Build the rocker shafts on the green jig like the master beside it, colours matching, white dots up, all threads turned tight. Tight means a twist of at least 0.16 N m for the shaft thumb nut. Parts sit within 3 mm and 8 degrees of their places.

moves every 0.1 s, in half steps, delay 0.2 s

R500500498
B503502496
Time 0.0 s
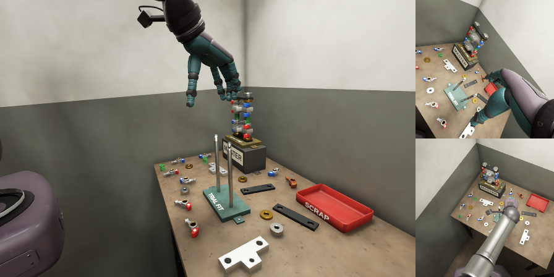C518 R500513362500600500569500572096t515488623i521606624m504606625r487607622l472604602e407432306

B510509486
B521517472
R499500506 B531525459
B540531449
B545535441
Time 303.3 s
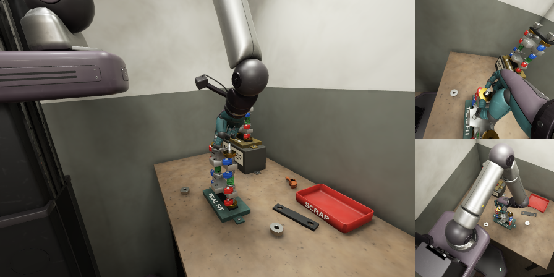C518 R503551384466594498504503600018t518524607i517568608m507545563r489543556l478542551e505421380

Rt498493500i499509499m500499506r501497504
Rt499497500r500498506l501498505
Ri500501499m500500506r500499503l501499503
R498488498502502500500m499500506r500500502l501498504
R502470498504502501500r500500502l501498503
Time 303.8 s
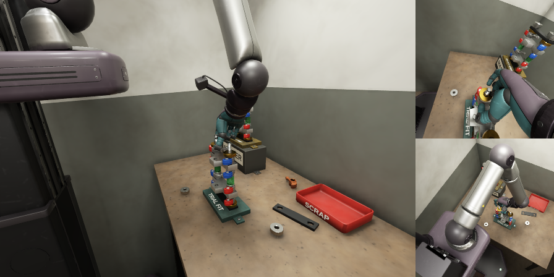C518 R503552384466594498504503600031t516515607i516579607m507544568r490540561l478540555e505421380

R529456499508506501500
R567450502508512503500m500500501r500500502l500500502
R594464497507522505500r500500502
R604484484505528507500r500500502
R588502473505528507500
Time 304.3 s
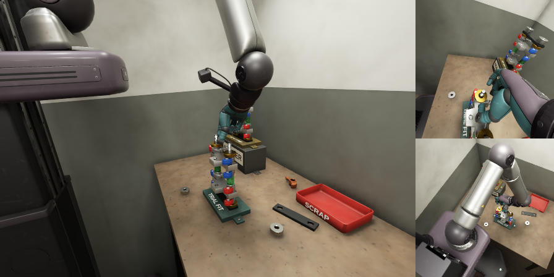C518 R509545385465594503509500600031t516516607i516579607m506544574r490540564l479538559e504418378

R566512471503524507500r500500501
R541512477501518504500
hold
hold
hold
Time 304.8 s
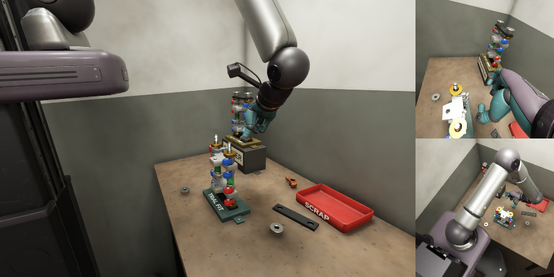C518 R523546381462592511524498597031t516516607i516579607m506544574r490540566l478539559e507423374

hold
Ri500500501
Rt501498504i499503507
Rt502490513i498512515
Rt501481516i499521515
Rt498477511i500519509
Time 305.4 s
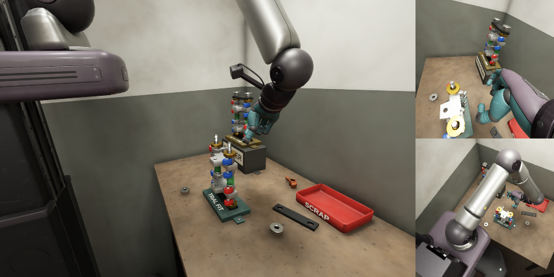C518 R525546381462592512526499597033t517514610i515581612m506544574r490540566l479539559e507423373

Rt500482504i501510503
Rt499492500i501506500
Rt499497499
hold
R501500496t499508501i500494501
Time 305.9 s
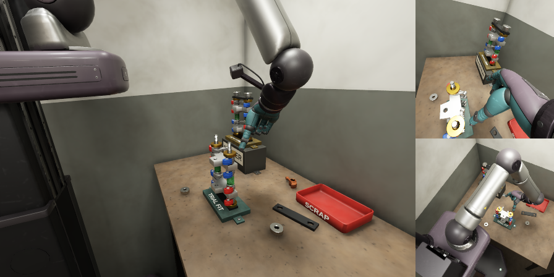C518 R525546381462592512526499597070t516489624i515604624m506544574r490540566l479539559e507423373

R507506485500504502500t499516501i499488501
R518518469500506502500t500515501i500488501
R534542449499508504500t500512500i500493499
R547566431499510504500t500512500i500492499
R559584421499510504500t500514500i500490500
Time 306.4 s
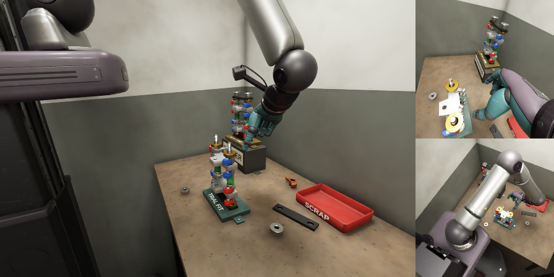C518 R526548378461591512528499596048t515504625i515591626m506544574r490540566l479539559e508425372

R564596416500510502500t500512500i500488500
R564602418t500510500i500488500
R558606425502506500500t500509500i500488500
R545604441t500508500i500488500
R530596459500502500500t500501499i500496499
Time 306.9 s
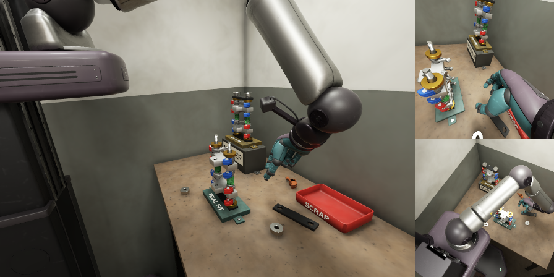C518 R539565363460590514534500594024t515521625i515576626m506544574r490540566l479539559e515445362

R516576477t501507498i501491498m500500498r500500498l500501499
R506556491t500501499i500497499m500500501r500500501l501500500
R501532496t500507499i500492499m500500499r500500499l501500499
R500516500t500509498i501490498m500500497r500500497l501500497
Rt501511497i502489497r500500497l501500497
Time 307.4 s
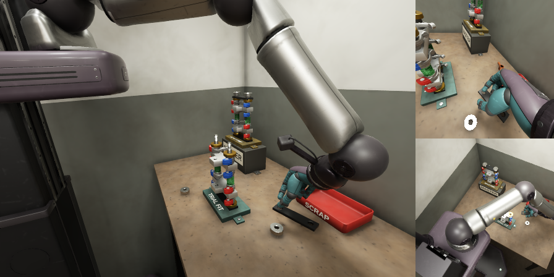C518 R544582356459590515535500594011t516528623i516564624m506543574r490540566l479539559e516466353

Rt500498501i500503501m500500502r500500501l500500502
Rt499492503i498509503m500500502r500500502l500500503
Rm500500502r500500502
Rm500500501r500500501
Rt500499500r500500501
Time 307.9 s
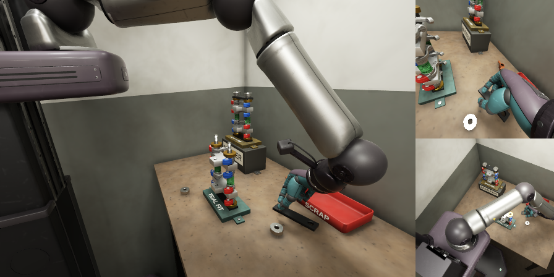C518 R544583356460590515535500594008t515530624i516563625m506543573r490540565l479539559e516468353

Ri500501500m500500501
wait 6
R496498501
hold
hold
hold
R501510508
R503522515
R503532517500498498500
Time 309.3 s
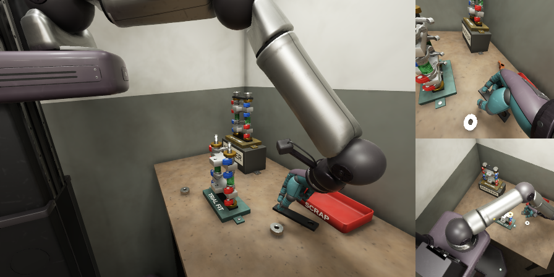C518 R544583357460590515535500594011t515528624i515565626m506544574r490540566l479539559e516468353

R504536513e495536493
R501536508
R499528504500500500500
R498518502
hold
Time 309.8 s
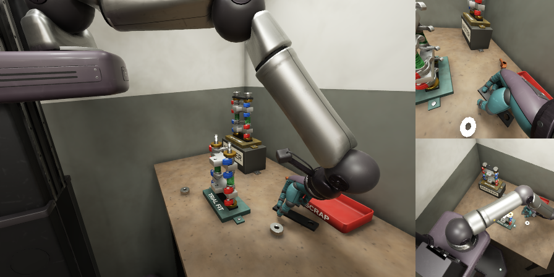C518 R545589359460591515534500594011t515528624i515565626m506544574r490540566l479539559e516473353

R496510499
Ri499502500
hold
hold
R485502503
R474502508
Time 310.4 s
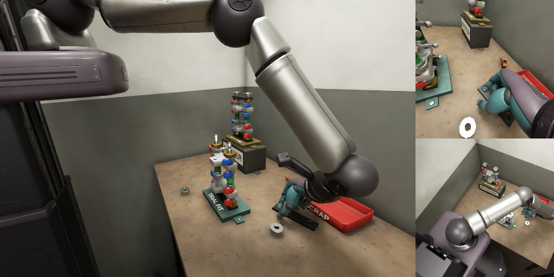C518 R545591359460590515534500594011t515528624i515565625m506544574r490540566l479539559e515476352

R465502512
R463504514502500500500i500502501
R470504511
hold
Rt502498501
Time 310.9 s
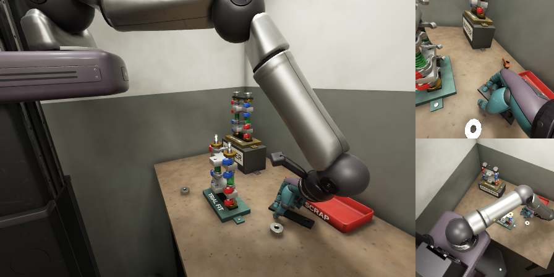C518 R542591360460591515534500594010t514529624i515565625m506544574r490540566l479539559e516473353

hold
hold
hold
Rt502498501
hold
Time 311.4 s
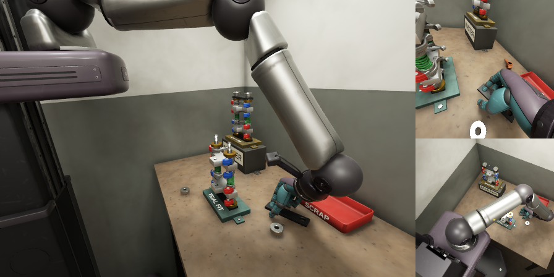C518 R540591361460591515534499594011t515529624i515566626m506544574r490540566l479539559e516472354

R494492501i499500500
R496476499500502500500
R498466500497508493500t500499500
R500464498495518485500t499501499
R498472498491522482500i500499499
R499480494491520484500
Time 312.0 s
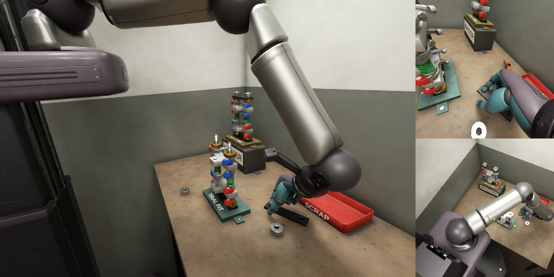C518 R540588361462591515536499593013t516527625i515566626m506544574r490540566l479539559e516469354

R501488494494514489500
R501494496497508493500
hold
hold
hold
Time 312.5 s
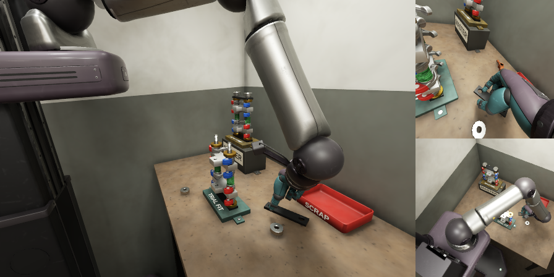C518 R541585360472595515546500589011t516528624i515565625m506544574r490540566l479539559e517460354

hold
Rt500498500i500503501
Rt499489502i499514503
Rt499475502i499524502
Rt500469500i499531499
Rt501471497i501524497
Ri501517496
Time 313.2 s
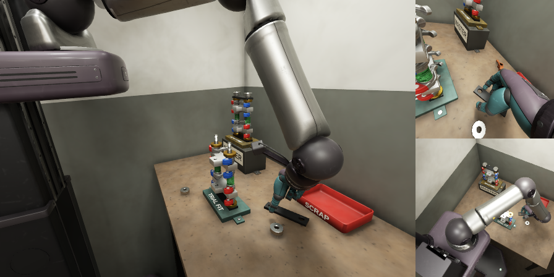C518 R541585360472595515546500589028t515517626i514578628m506544574r490540566l479539559e517459354

Rt500491498
hold
hold
Rt500499500
hold
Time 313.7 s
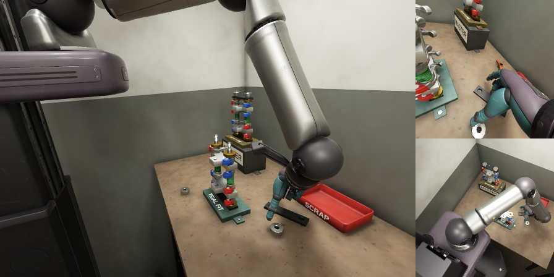C518 R541585360472595515546500589072t515487623i515605623m506544574r490540566l479539559e517459354

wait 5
R498494498497508495500t500514502i500483500
R499488496492516488500i500482497
R506478491488528477500t500514501i500484493
R515472486483538471500i501487484
R521488483481538470500i501489487
R525510484482534476500t500500497i501496492e496480479
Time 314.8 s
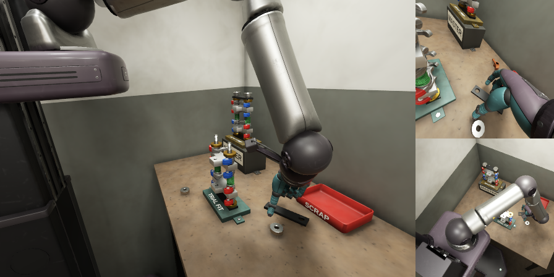C518 R542583359481597513555499584046t515503627i515585619m506544574r490540566l479539559e516455353

R520530489486522485500t500505493i500497498
R513536494t501511485
R505528497t500511484
Rt500509488
Rt499498503i501497499
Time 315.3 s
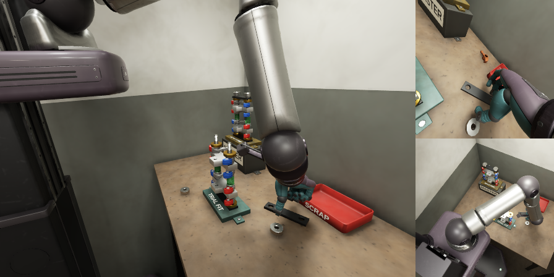C518 R547586357495600506569499573032t516513615i516575608m506544574r490540566l479539559e516451350

Rt500497502i500499500
Rt501502498
Rt501504495
Rt500504496i500501500
hold
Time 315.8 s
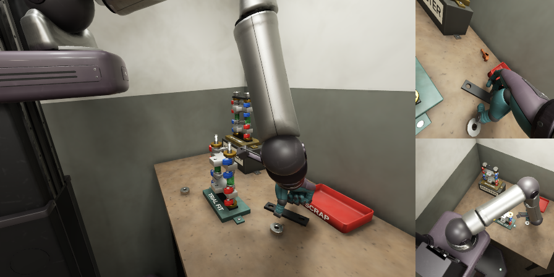C518 R547588356496600506569499572026t516518608i516574608m506544574r490540566l479539559e516453350

hold
R501510506
R506522511
R506534513500498500500
R506538511
R503534507
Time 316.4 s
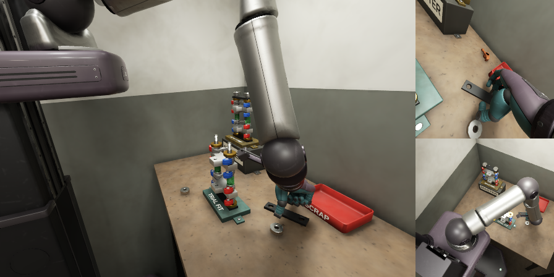C518 R548591358496600506569499573025t516519606i516575608m506544574r490540566l479539559e516456350

R501528504
R500518502
hold
Rt501500500
hold
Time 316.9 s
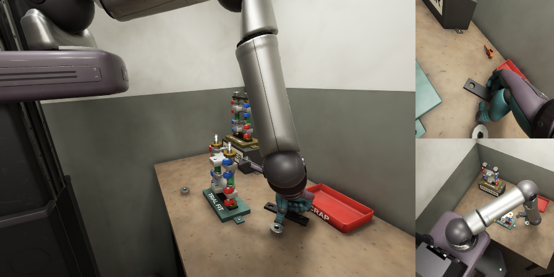C518 R548596359495600506568499573025t516519606i516575608m506544574r490540566l479539559e516461350

hold
Rt501511500i501488500
R498500500
Ri501488500
Rt501505500i500501500
Rt500499499i501496498m500500499r500500499
Rt500504497i502491495m500500497r500500497l500500498
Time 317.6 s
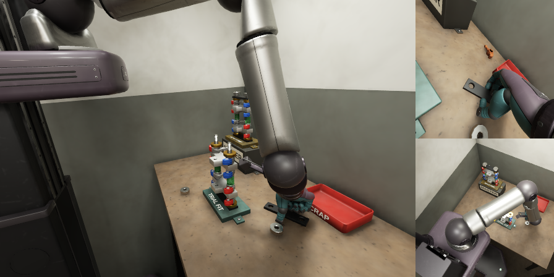C518 R548596359496600506568499573013t517526607i517566608m506543574r490540566l479539559e516461350

R498498500t500507497i502487494
R498498500m500500497r500500497l501500497
R498500500t501511496i502486494m500500497r500500497
Rm500500497l501501497
Rm500500497r500500497
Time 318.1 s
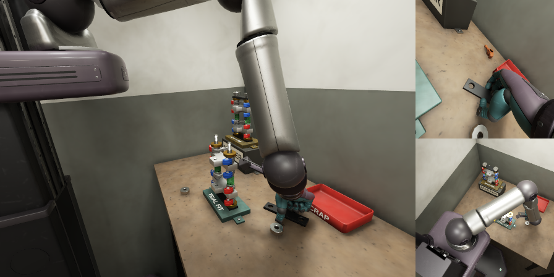C518 R548596359495600506568499573013t517526606i517565608m506544571r490540563l479539557e516461350

hold
Rm500500497r500501497l500500498
hold
Rm500500497r500501498l500500498
hold
hold
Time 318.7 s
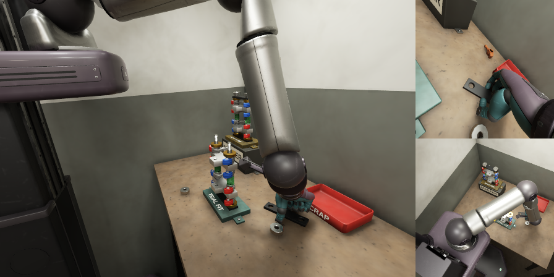C518 R548596359495600506568499573013t518527607i517565608m506544565r490541558l479540553e516461350

R498484500m500501499r499501499l500501499
R496466499
R496436499500504498500
R492410499500510498500m500501499r500501499l500501499
R488382498500518498500
R484364499500524500500
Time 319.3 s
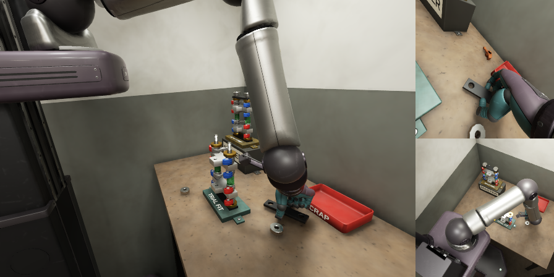C518 R548590358496600506569499572013t518527607i517565608m506545563r490542557l478541551e516453351

R472356507502526500500
R459358515502528500500
R440364526500526500500
R429370534500526500500
R417378542500524502500
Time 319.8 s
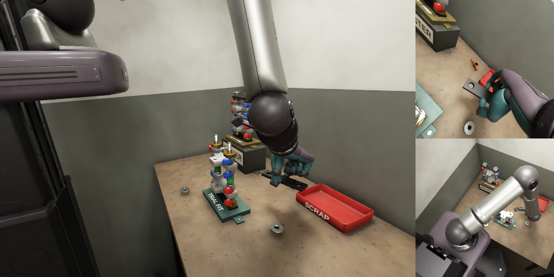C518 R545566359498600507579498561013t518527607i517565608m506545562r490542556l478542551e511431353

R410388547500524502500
R399400551500522502500
R393418552500522500500
R396452548500518500500
R407484540500514500500
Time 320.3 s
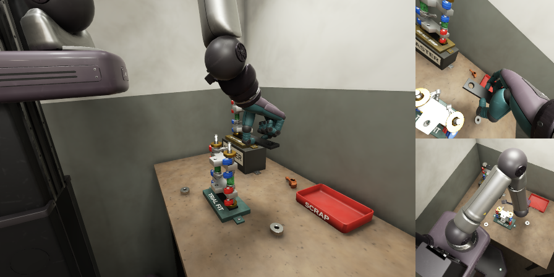C518 R529542367499600507588498547013t518527607i517565608m506545562r490542556l478542551e497406361

R432508528500510500500t499511494r500501500
R454520516
R474518508
hold
hold
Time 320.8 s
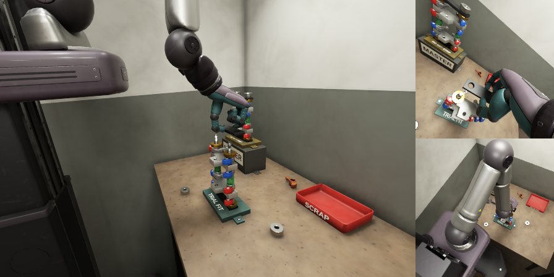C518 R513538375500600507593498538013t518527607i517565608m506545562r490543556l478542551e493401370

hold
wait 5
R489500496501500504500
R481504494503498507500
R479510494
R483516495503498505500
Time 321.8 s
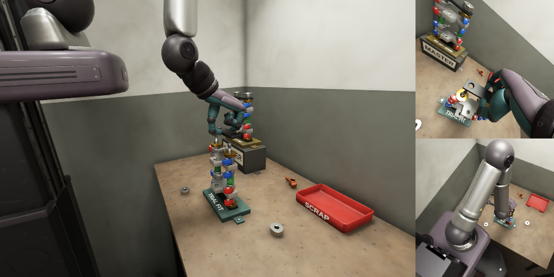C518 R511540375499600507593498538013t518527607i517565608m506545562r490543556l478542551e494403370

R489520496
R492520497
R496514497
R496508497
hold
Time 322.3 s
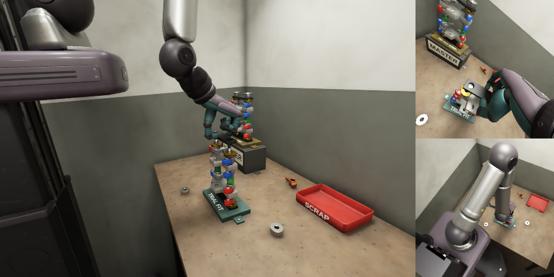C518 R508543374496600509592500539013t518527607i517565608m506545562r490543556l478542551e497406369

hold
hold
R498504500
R498512500500500498500
R498518500498500498500
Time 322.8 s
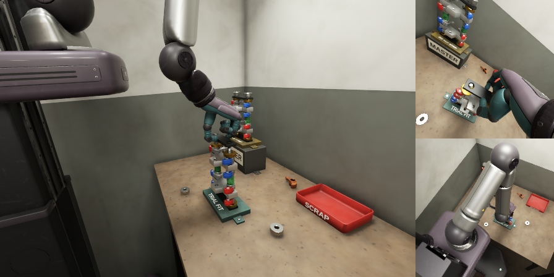C518 R508544374496600509592501539013t518527607i517565608m506545562r490543556l478542551e499408369

R498520500e517532517
R498520498498500498500e518530515
R498518498
R498512500
R496506497500500498500
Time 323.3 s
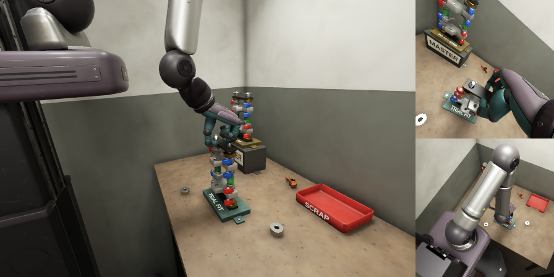C518 R508548374497600508592500539013t518527607i517565608m506545562r490543556l478542551e502412370

hold
hold
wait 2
R498500498t499506497i501492497
Rt500499500i500499500
Rt500498500i500502500
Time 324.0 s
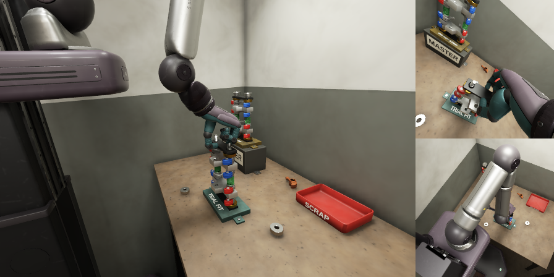C518 R508549374498600508592499539013t518527607i517565609m506545562r490543556l478542551e503415371

R498498500t499495500i499504500
Rt499491501i499511499m500499503r500499502l500499501
Rt499492500i499511498m500499506r500500504l501497503
Rt499496500i499506499r500499504l500499504
Rm500500506r500497504l500499503
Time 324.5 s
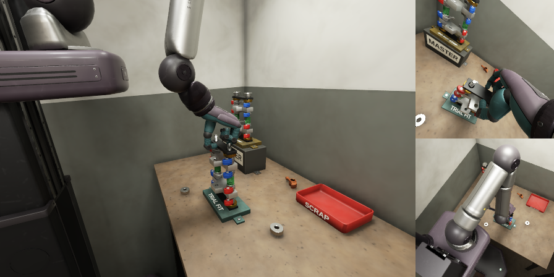C518 R508549374498600508592499539021t517522607i517570609m506545563r490543556l478542551e503415371

Rm500500506r500497504l500500506
Ri500499500m500499505r500499504
R498494498r500501504
R496488497r500500502
R497484495m500500501r500500502
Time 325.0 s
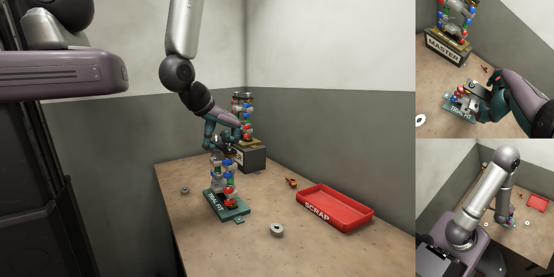C518 R508549374498600508592499539027t516518607i516576608m506544573r490540563l478539558e503415371

R496482497
R498484498
hold
hold
hold
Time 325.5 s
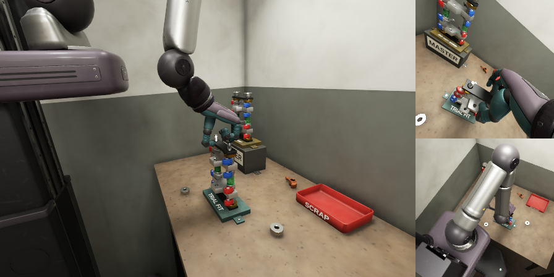C518 R508547374498600508592499539027t516518607i516576608m506543574r490540566l478540559e501412371

hold
Rt501500501i500501502
Rt501496508i500507510m499501511
Rt503486515i501518516m499509531
Rt499476515i505525514m499537547
Rt499475508i507520506m501560538
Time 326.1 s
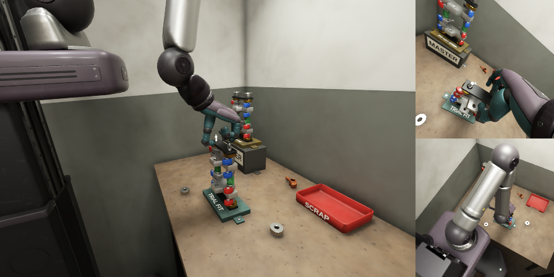C518 R508546374498600508592499539031t517516612i516581615m506543581r490540566l478540559e501411370

Rt498484502i505510500m501546519
Rt499493499i503503499m501546509
Rt499498499i502503499m501519499
Rm500508500
R499494492500498500500t499512501i501489500m500488500
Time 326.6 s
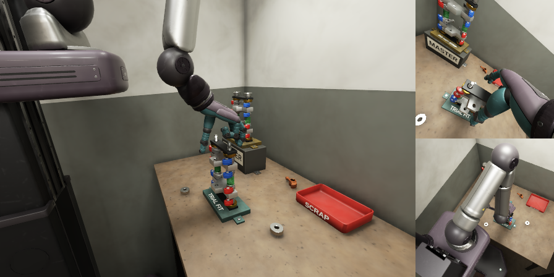C518 R508546374498600508592499539096t516489623i523603625m506604626r490540566l478540559e501411371

R501488482500494500500t500517501
R510480465498486500500t500516501i500489500m500489500
R518470444498478500500t500512500i500490500m500488500
R530478426496470499500t500514500i500488500m500488500
R545498410496462499500t500507500i500489500m500488500
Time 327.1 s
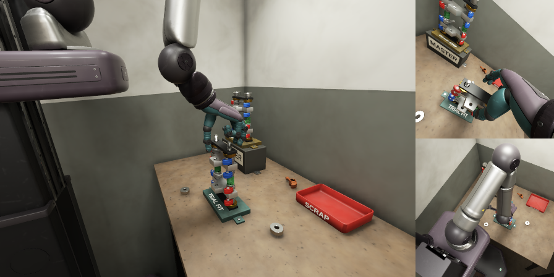C518 R509545371498600508590499543073t515505624i524591625m506594625r490540566l478540559e500409368

R558530405496458499500t500505500i500495500m500489500
R565564408496456499500t500503500i500495500m500495500
R568590415496454497500m500495500
R569604423496452497500t500501500i500498500m500499500
R567610433495448495500t500509499i500495499m500494499r500500498l501500499
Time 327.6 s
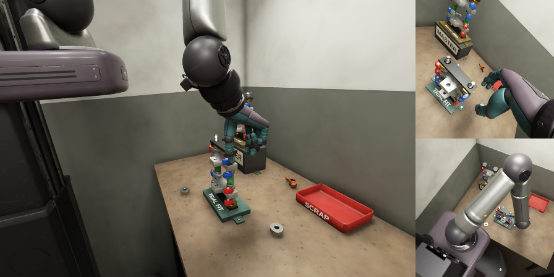C518 R519549354497600504576500565048t515516624i524578626m506578625r490540566l478540559e501411355

R563610444495444495500t500504500i500497500m500498500r500500499l501499500
R554606459497444493500t500499500i500501500m500501500r500500501
R544602471497452493500i500502500m500502500r500500501
R528590481499464496500t500497500i500502500
R516570491498478498500
